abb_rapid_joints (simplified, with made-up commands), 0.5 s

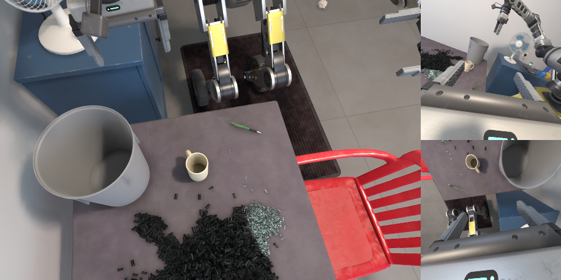R joints -18 124 27 95 122 -92 18, 400 -391 976, 0 0 -100, 0 -100 0, 110. L joints 45 31 -20 79 125 -88 125, 483 120 929, -14 -99 -7, -98 13 17, 110. Torso joints 253. Camera 749 -343 1333, -37 10 -92, 27 96 0
T_ROB_R: MoveAbsJ [-18.3,123.6,26.6,94.7,121.9,-91.7,18.4], v10, fine, tool0;
T_ROB_R: g_MoveTo 110.0;
T_ROB_L: MoveAbsJ [45.3,30.9,-20.2,78.7,124.7,-88.0,124.8], v10, fine, tool0;
T_ROB_L: g_MoveTo 110.0;
Set_torso [253.4];

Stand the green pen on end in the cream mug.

T_ROB_R: MoveAbsJ [-19.3,123.7,26.2,95.0,124.9,-90.4,25.0], v30, fine, tool0;
